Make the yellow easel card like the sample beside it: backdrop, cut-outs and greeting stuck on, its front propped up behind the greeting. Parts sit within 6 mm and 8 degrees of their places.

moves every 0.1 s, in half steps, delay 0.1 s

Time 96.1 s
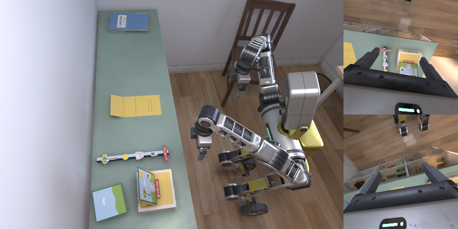C556 R589714435500600500505500400110e625688490 L540715358500600500505500400110e602690337

hold
R500494500 L500494500e500494500
R500482500e500482500 L500482500e500482500
R500466500e500468500 L500466500e499468502
R500454500e499458497 L500454500e498462506
R500450500e499456497 L500450500e495462507
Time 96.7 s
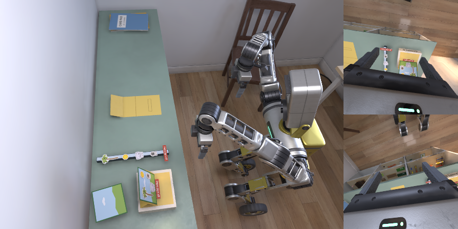C556 R589709435500600500505500400110e625684490 L540710358500600500505500400110e602687337

R500454500e499458497 L500454500e496462505
R500458500e500460500 L500458500e499462502
R500464500e500460500 L500464500e501460498
R500476500e500464504 L500476500e505454489
hold
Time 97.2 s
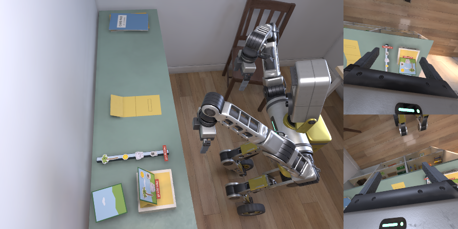C556 R589697435500600500505500400110e625672490 L540698358500600500505500400110e602676338

hold
hold
hold
L500498500
hold
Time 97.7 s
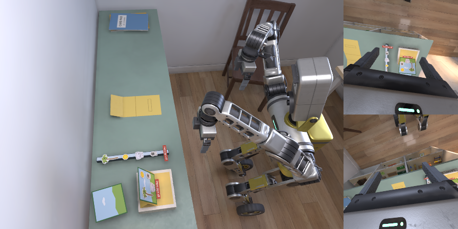C556 R589697435500600500505500400110e625670490 L540697358500600500505500400110e602672337

L498502504502500501500
L495506507504500502500
L491510511508500501500
L486516518512500503500
L482520527516500504500
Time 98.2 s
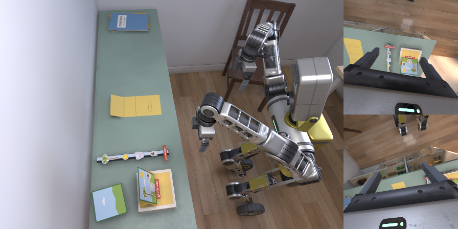C556 R589696435500600500505500400110e625670490 L539699360499600505505505400110e602673336

L481522535520500504500
L478524541526498505500
L478524547531496504500
L478522556533494503500
L480518563538492503500
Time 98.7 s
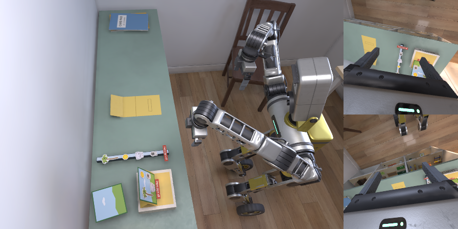C556 R589696435500600500505500400110e625670490 L533706372495596527507528404110e600675331

L480512568542490503500
L483502571548488501500
L486492574553484498500
L489480573556482496500
L491466568558480492500e488530456
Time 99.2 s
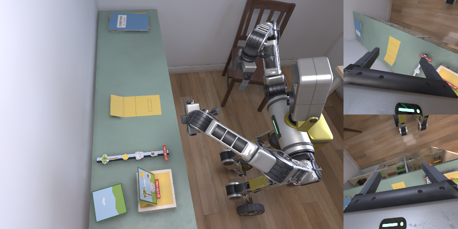C556 R589696435500600500505500400110e625670490 L528707391489575565517566427110e597679323

L491454561562476487500
L492442551563474483500
L493430536565474480500
L493422521567472476500
L490418504568470472500
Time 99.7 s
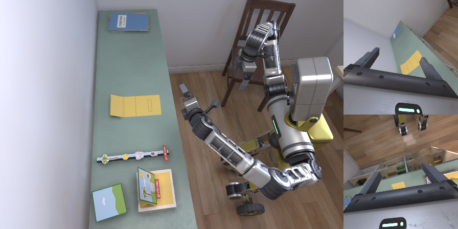C556 R589696435500600500505500400110e625670491 L526691405478529593541589482110e595687312

L488416486568470468500e501540452
L488420467567472465500e503544451
L489424450568472463500e507540453
L488434436564470462500e510538456
L487446423562470461500e512538457
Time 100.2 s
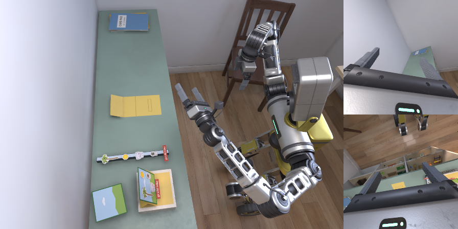C556 R589696435500600500505500400110e625670491 L523669397452482586563560548110e596697299

L487458412559472462500
L490478405556472461500
L491496403549470460500e521534461
L491516403541468461500e521530466
L494536406532466459500e521524470
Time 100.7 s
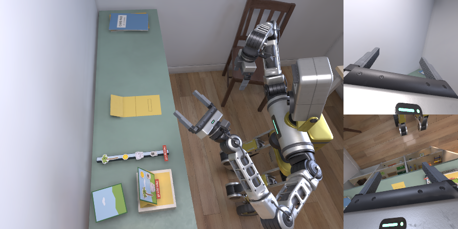C556 R589697435500600500505500400110e625670491 L521663372422468554556501583110e601706288

L500552413526466459500e522518473
L504570419516468457500e522518474
L510584426508470456500e523512477
L518592432500472454500e521510481
L528596440494476452500e520508483
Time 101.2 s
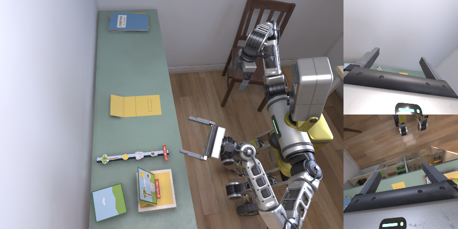C556 R589696435500600500505500400110e625670490 L522681349403498523522470593110e607712280

L535598448488480451500e520506483
L542594453485484454500e520506484
L548588458484486456500e517508485
L551580461483490458500
L553570466483492463500
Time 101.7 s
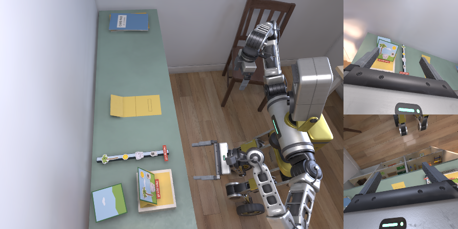C556 R589696435500600500505500400110e625670491 L534707336409541504495479598110e613714275

L552560470484494465500
L548550475487496469500
L542542479488498473500
L536534483490500478500e503508497
L528524486492500483500
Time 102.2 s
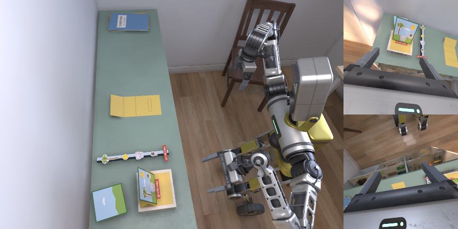C556 R589696435500600500505500400110e625670491 L547721328425566493487495599110e617714273

L520518489494498489500
L513510495496498494500
L505502498499500497500
hold
hold
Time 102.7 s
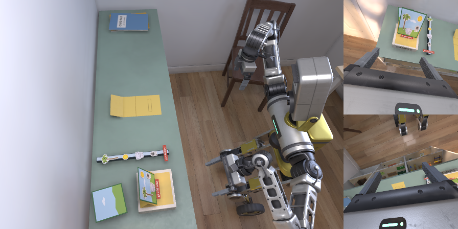C556 R589696435500600500505500400110e625670491 L551725326430571491487500599110e617715272

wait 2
Re483512504
Re469520506
Re469520506
Re479514504
hold
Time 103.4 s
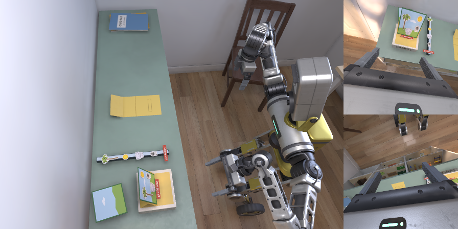C556 R589696435500600500505500400110e620673492 L551724326430571491486500599110e617715272

hold
R485518505490512504460 L486510518
R467538510479524508460 L470522535
R450558520475528509460 L455532555
R442568523475528509468 L444538565
